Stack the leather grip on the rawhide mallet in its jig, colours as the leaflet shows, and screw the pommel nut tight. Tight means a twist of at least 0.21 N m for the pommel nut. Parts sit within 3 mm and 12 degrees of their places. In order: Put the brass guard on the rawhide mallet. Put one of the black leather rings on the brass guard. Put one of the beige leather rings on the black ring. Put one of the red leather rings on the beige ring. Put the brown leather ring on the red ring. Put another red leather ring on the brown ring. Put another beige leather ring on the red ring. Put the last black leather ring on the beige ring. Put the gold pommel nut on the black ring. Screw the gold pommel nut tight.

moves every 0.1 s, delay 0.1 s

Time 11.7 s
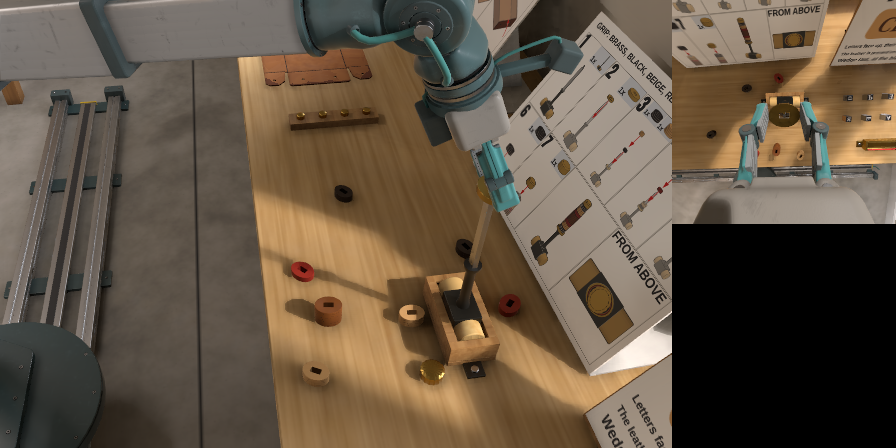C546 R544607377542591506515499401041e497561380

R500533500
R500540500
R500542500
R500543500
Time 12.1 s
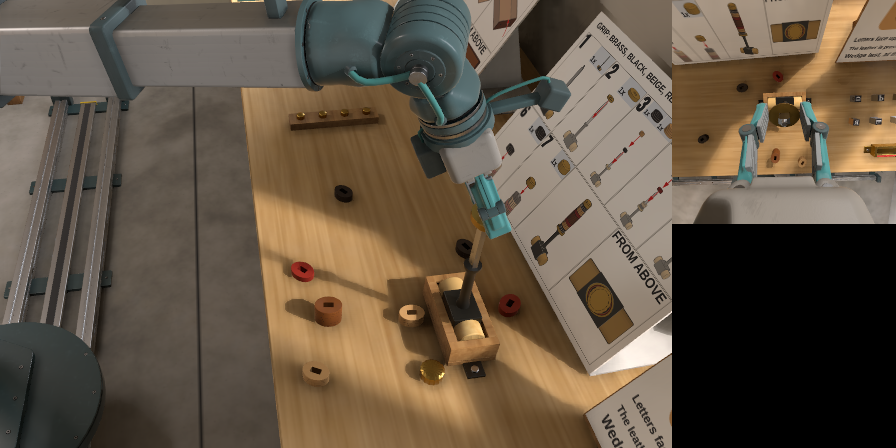C546 R544619377542591506515499401041e497569380

R500542500
R500537500
R500529500
R499517500
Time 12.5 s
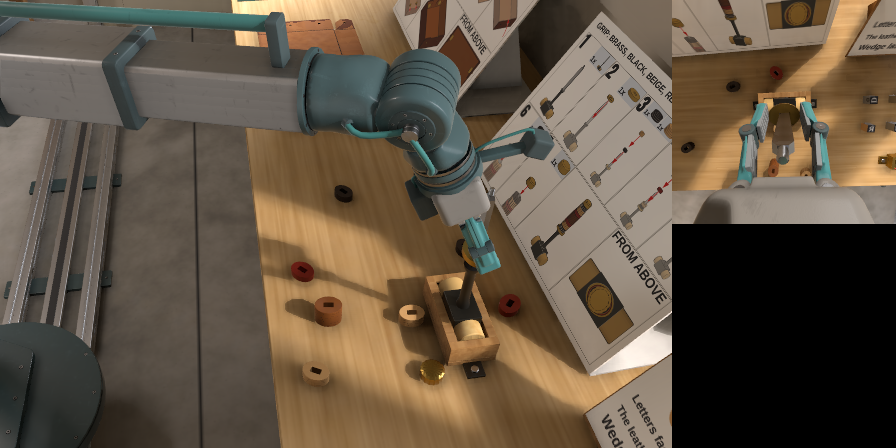C546 R544633377542591506515499401041e496582380

hold
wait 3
R500501500500500500515
hold
hold
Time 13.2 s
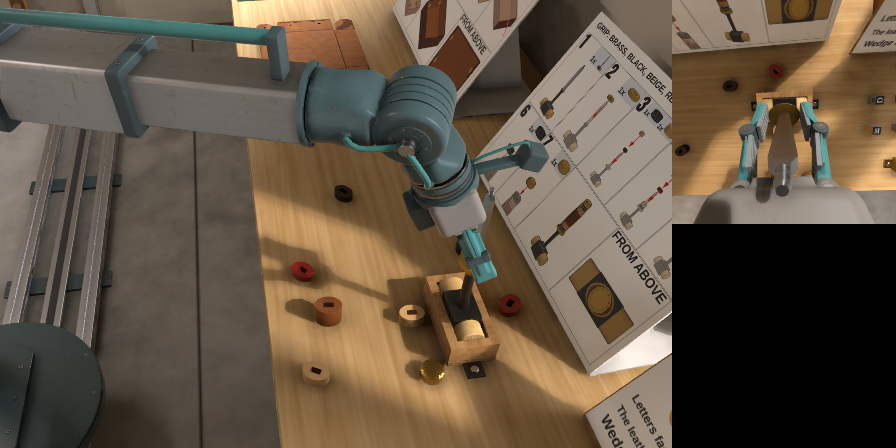C546 R544635377542591506515499401041e496586380

hold
hold
hold
R494498500
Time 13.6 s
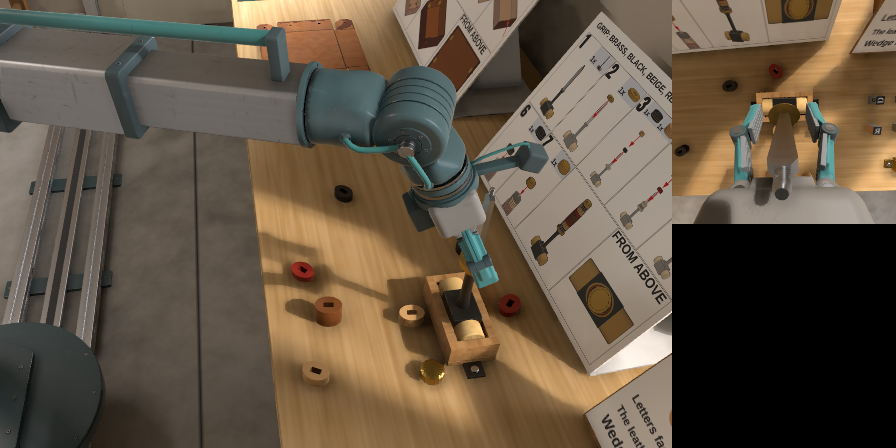C546 R544636377542591506515499401056e496586381

R482496499
R466496506500498500500
R451499518500494501500
R445506535500488501500
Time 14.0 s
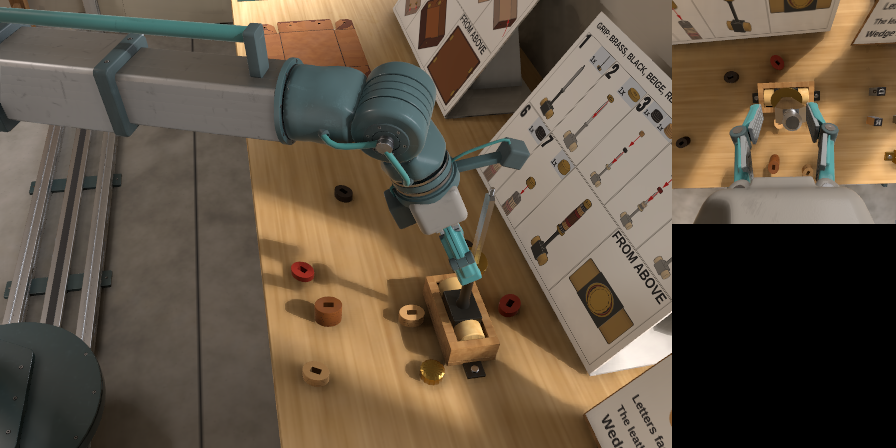C546 R537635378542591506516499401056e491585381

R447514551500482502500
R456521563500477502500
R465526570500475502500
R472528574500474501500
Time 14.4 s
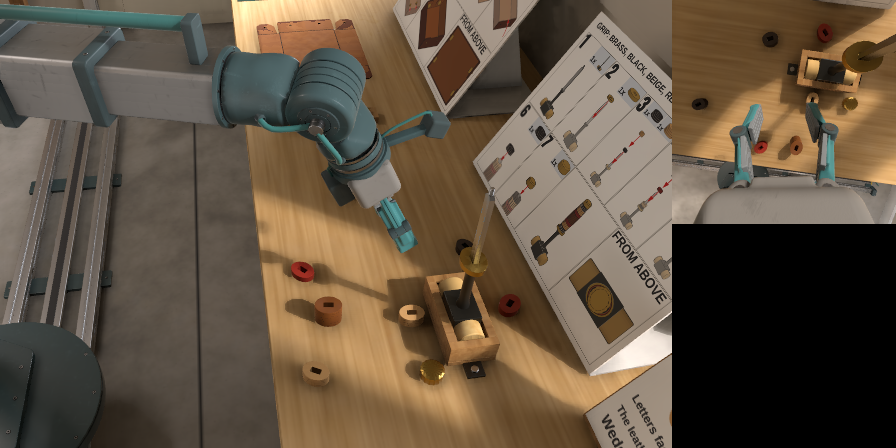C546 R521638393539591513533500406056e475588391

R475529575501474500500
R478529575501476499500
R479529573502479499500
R482526565502485499500
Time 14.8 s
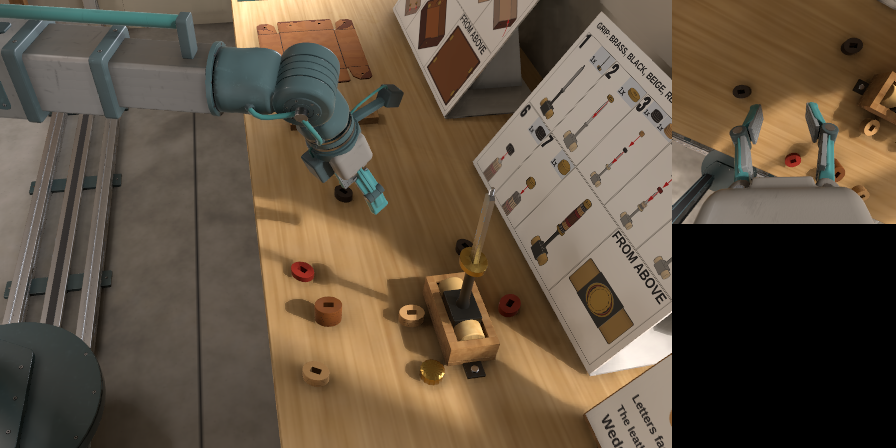C546 R512648419533591524560500420056e469597408

R485520551501491499500
R490513533
hold
hold
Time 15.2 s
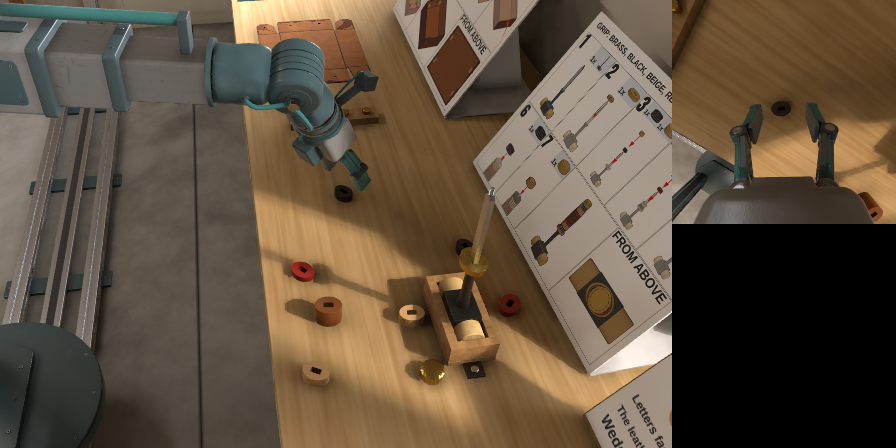C546 R507656439530591529571499429056e465603422

hold
hold
R500507500
R500513500
R500520500
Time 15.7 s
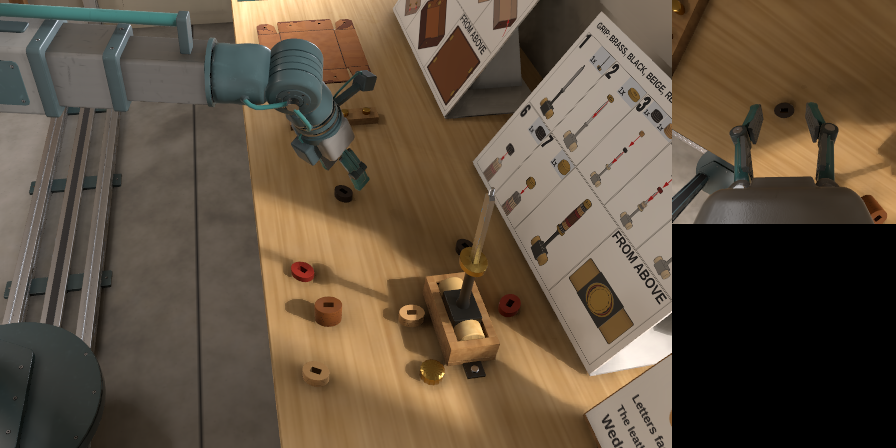C546 R507657439530591530571499429056e465604423

R501521500
R500518500
R500513500
hold
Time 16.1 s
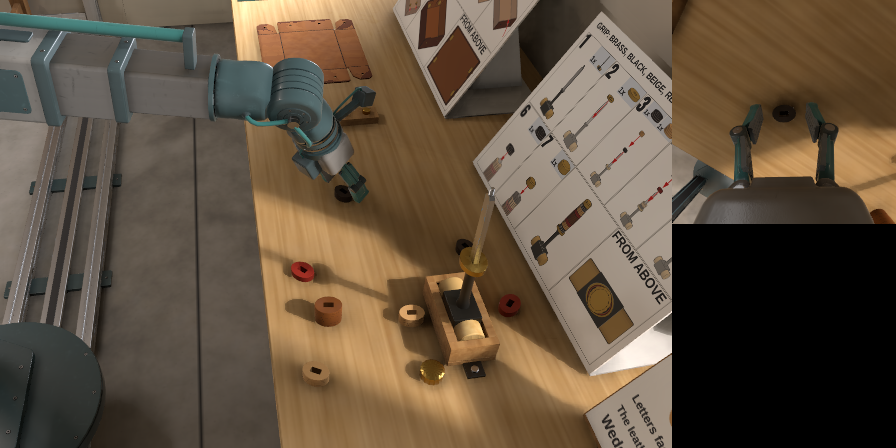C546 R507664439530591530571499429056e465610423

R500503500
R500501500
hold
hold
R500500500500500500471
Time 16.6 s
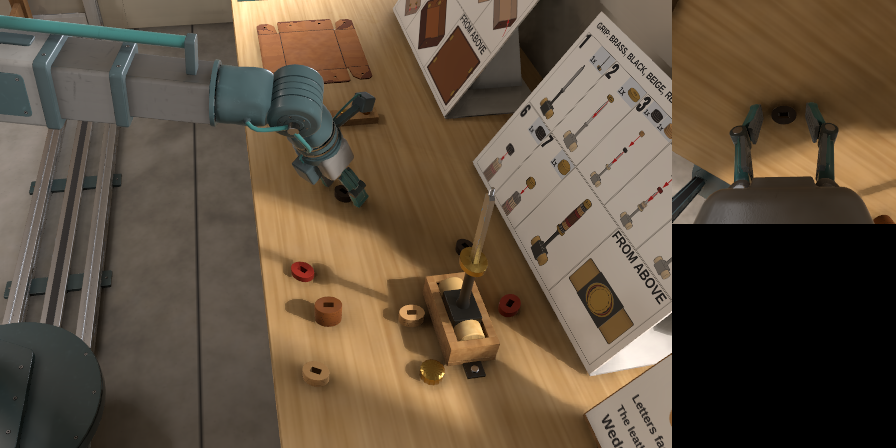C546 R507666439530591530571499429056e465612423

hold
hold
hold
hold
hold
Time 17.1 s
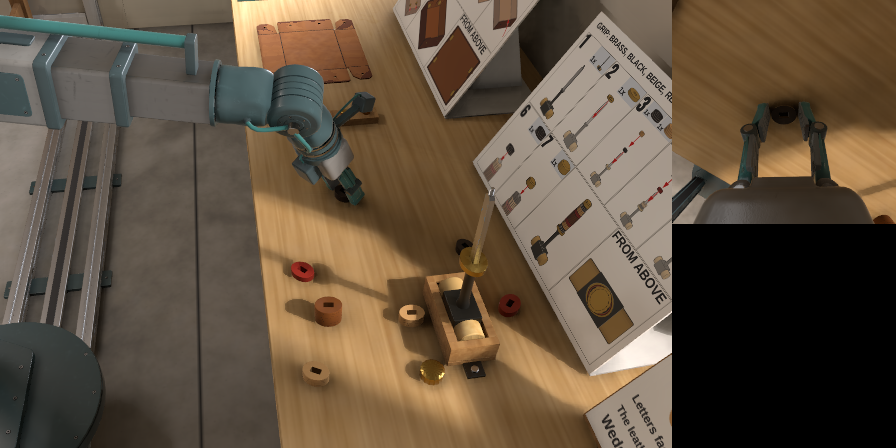C546 R507666439530591530571499429033e465612423

hold
hold
R500494500500500500493
R501484499500500500504
R504469493500501501500
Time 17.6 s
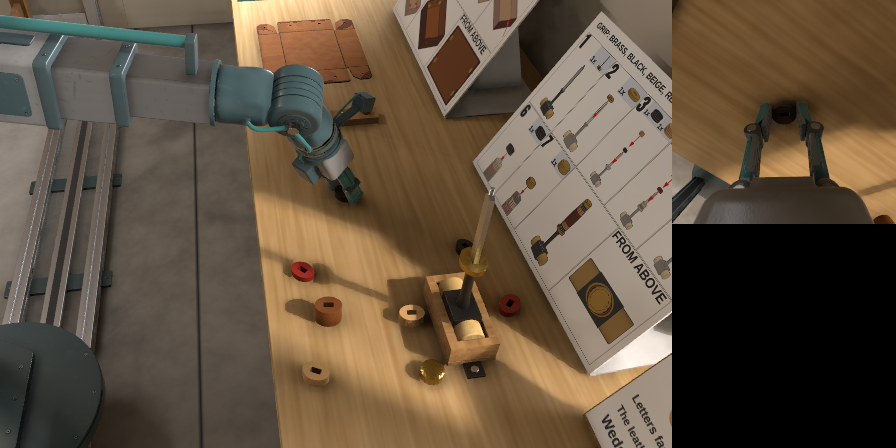C546 R507665439530591530571499429032e465611423

R510454483500504501500
R517445473500508501500
R523442464500512501500
R527442459499515501500
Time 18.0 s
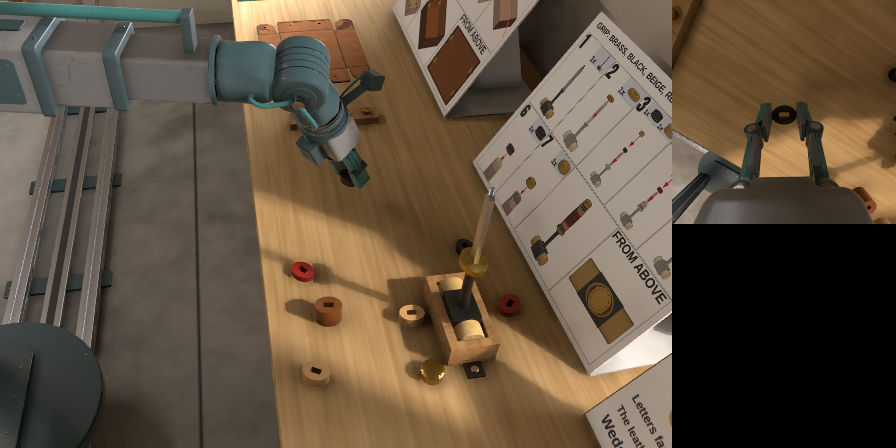C546 R510652435530591528568500427032e467600420

R528442456499517501500
R529442456499518500500
R528443456499519500500
R529445454499519500500
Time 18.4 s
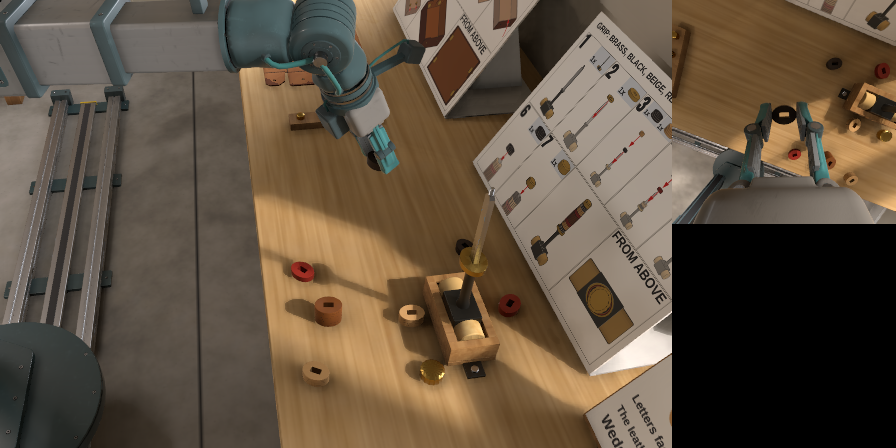C546 R519631420534592522553500415032e475582410

R530447453499519499500
R532451450500518499500
R534455447500518498500
R536463444500516498500
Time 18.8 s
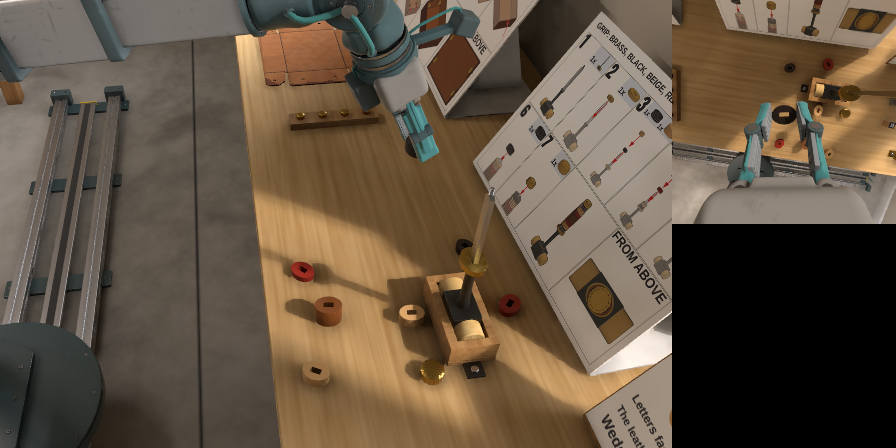C546 R527615406538592514535500406032e483566400

R537472442500513498500
R533483448500509499500
R526493459
R516499473
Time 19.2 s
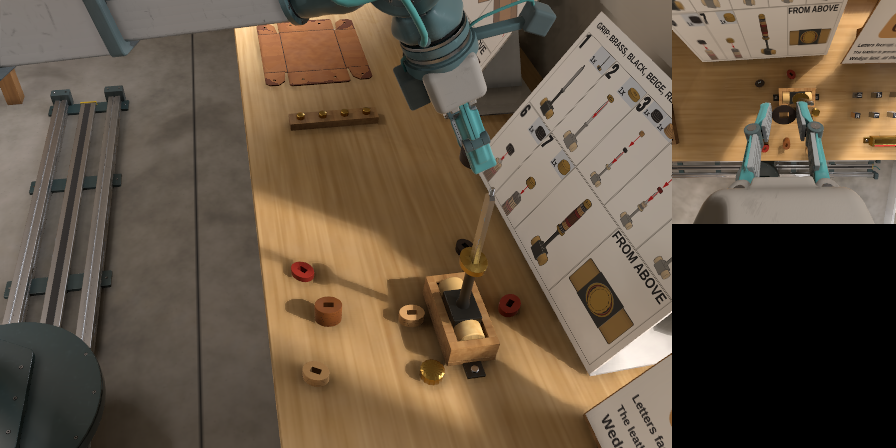C546 R541602384542591507516500401032e494557386

R508501487
hold
hold
R500500500
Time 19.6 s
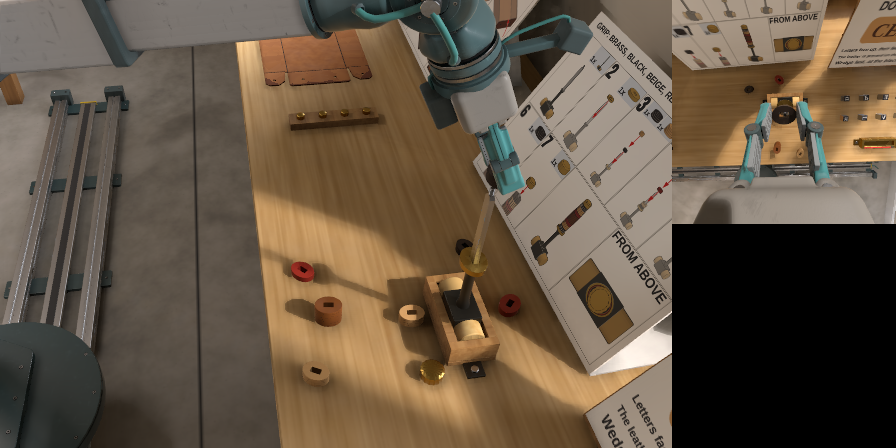C546 R545601377542591506515499401032e498556380

hold
R499502500
R498506499
R497511499
R498514499
R499517500
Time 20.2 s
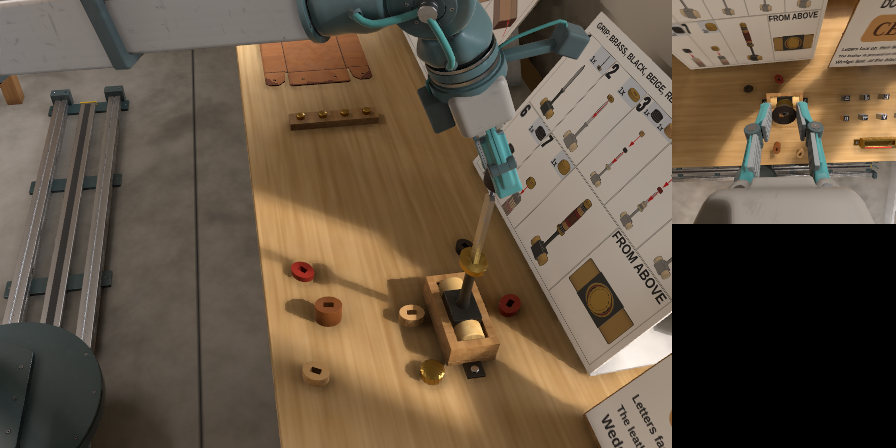C546 R544603377542591506515499401032e497558380

R500520500
R500527500
R500537500
R500545500
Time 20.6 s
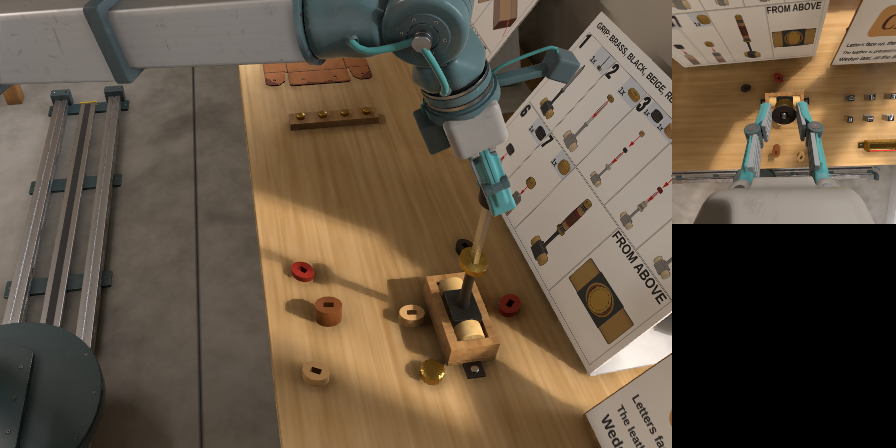C546 R544610377542591506515499401032e497564380

R500548500
R500545500
R500539500
R500527500
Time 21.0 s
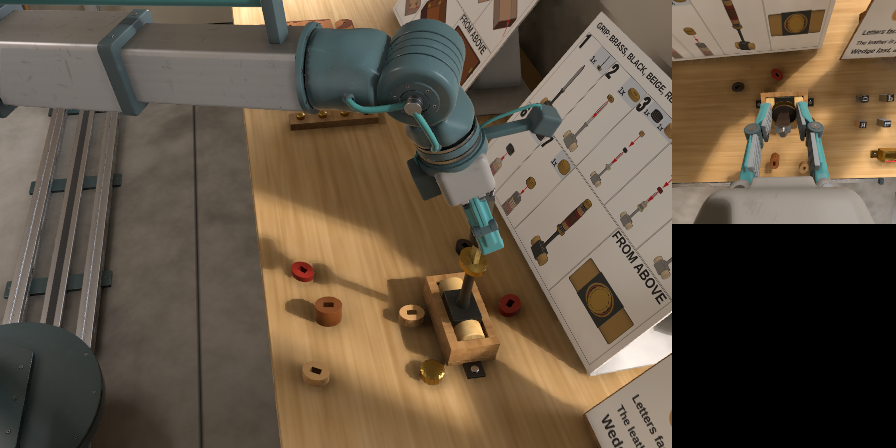C546 R544624377542591506515500401032e496578380

R500515500
hold
hold
hold
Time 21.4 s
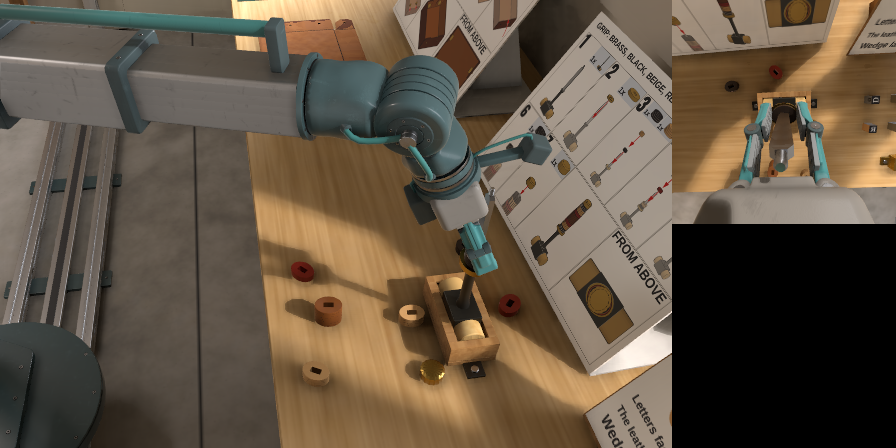C546 R544633377542591506515499401032e496584380

R500500500500500500515
hold
hold
hold
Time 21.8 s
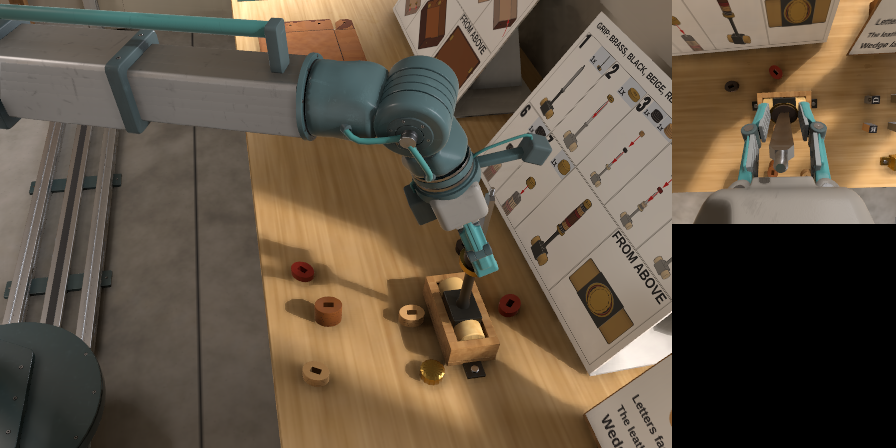C546 R544633377542591506515499401043e496584380

R498500500
R487499499
R474499497
R463507497500502500500
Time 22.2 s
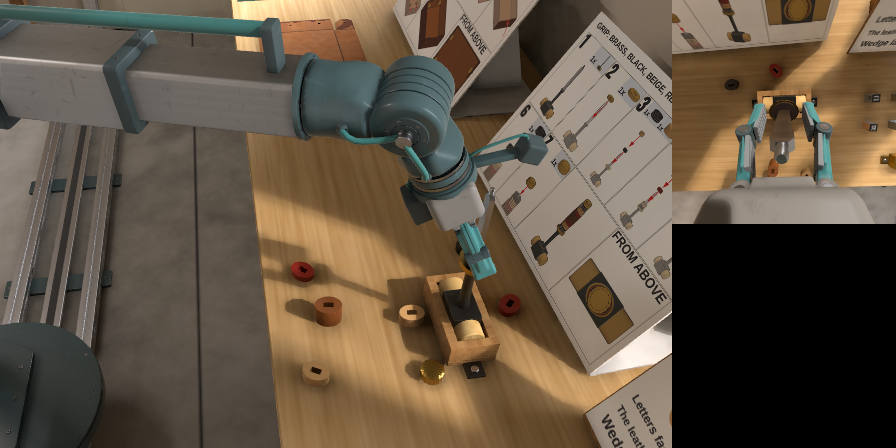C546 R542633377542591506515499401047e495584380

R459520498500504500500
R467542502500507500500
R478557506501508500500
R491557508
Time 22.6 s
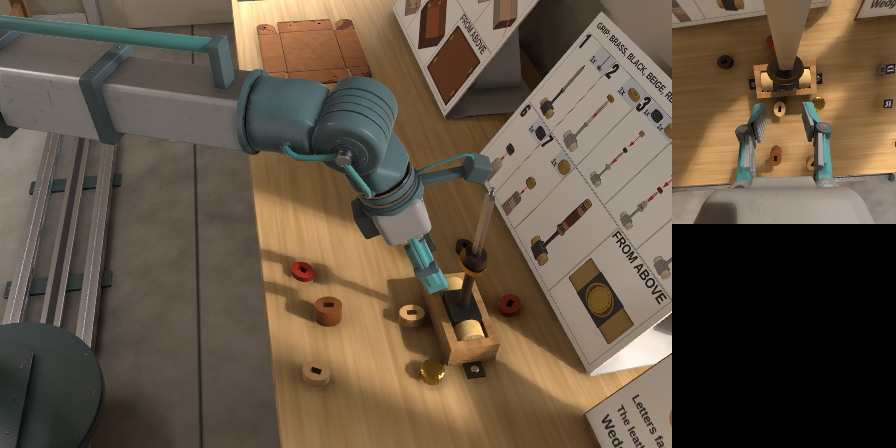C546 R530639376542591504511499401047e482589381

R498546508500503500500
R501526505
hold
hold
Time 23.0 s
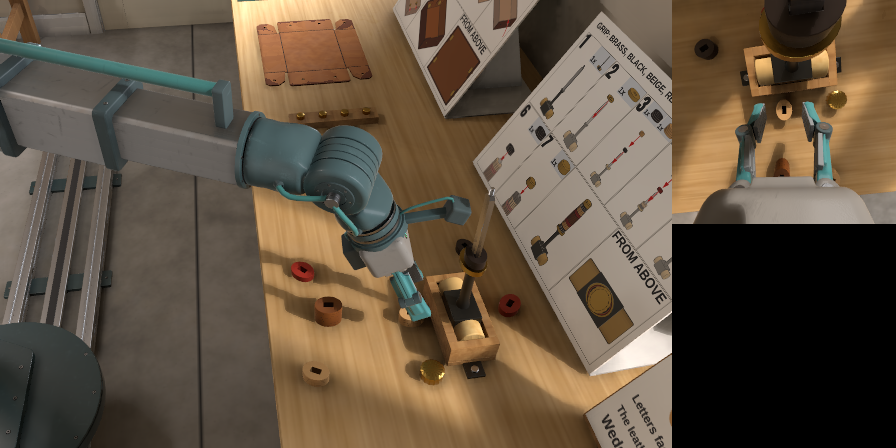C546 R528656379543590502506500400047e480603384

R500501500
hold
hold
hold
R500506500
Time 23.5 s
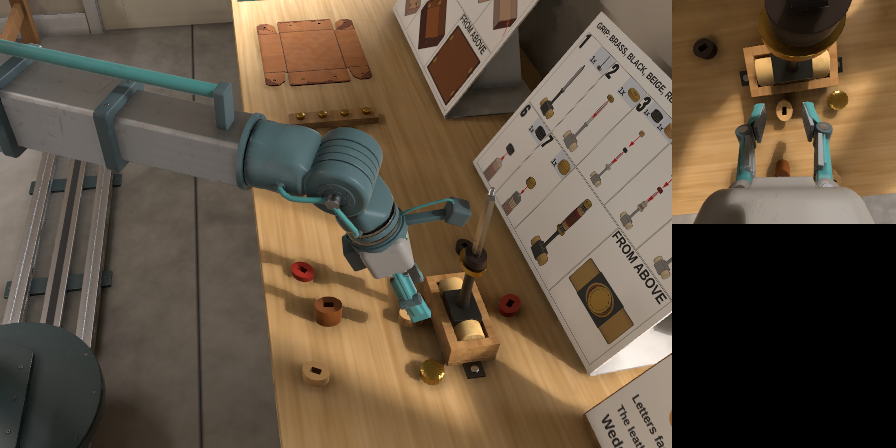C546 R528656379542591502506500400047e480604385

R500513500
R500519500
R500521500
R500517500
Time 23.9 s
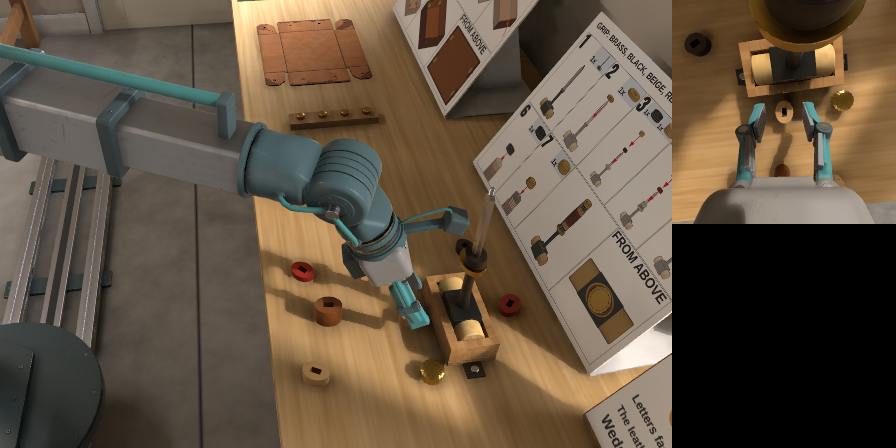C546 R528660379542591502506500400047e480607385

R499513500
R499507500
hold
R500501500
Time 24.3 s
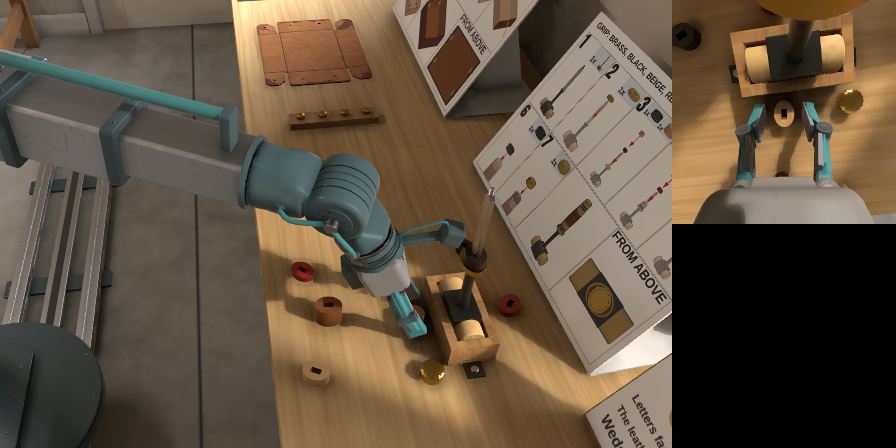C546 R528665379542591502506500400047e480611385

hold
hold
R500500500500500500473
hold
hold
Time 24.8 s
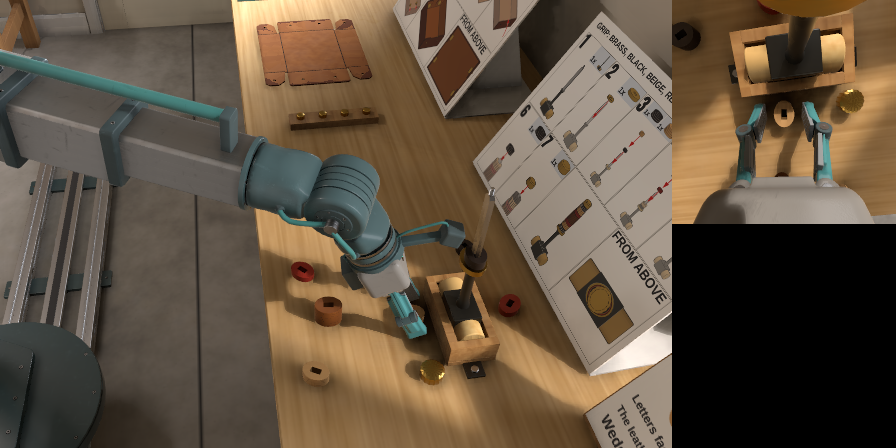C546 R528665379542591502506500400043e480612385

hold
hold
hold
R500493500
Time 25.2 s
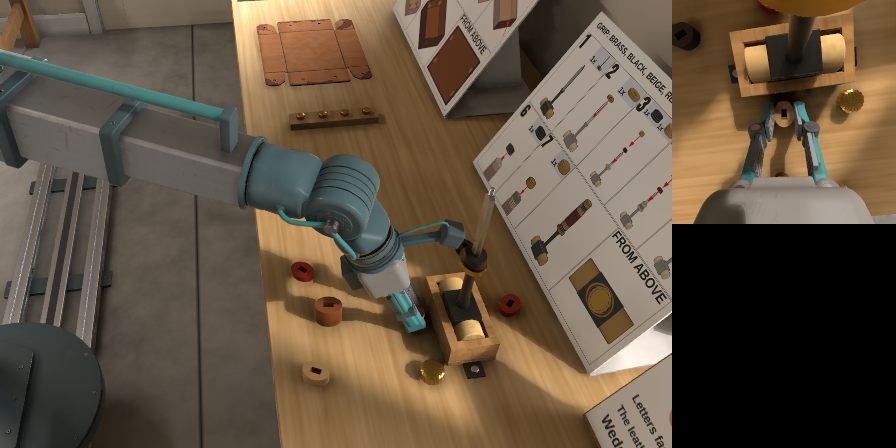C546 R528665379542591502506500400025e480612385

R500482500500500500493
R498464501500500500504
R495446501
R491433502500497501500
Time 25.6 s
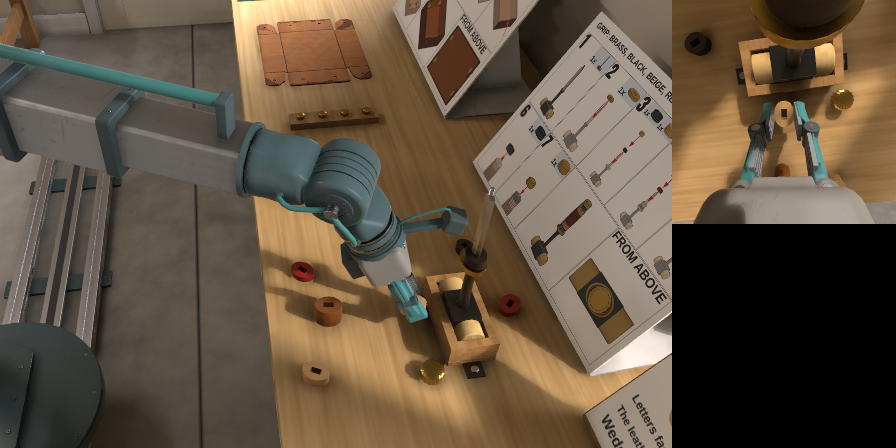C546 R528658379542591502506500400025e480607385

R489427502499492503500
R488432502497482505500
R490443502496471507500
R492453502496462508500
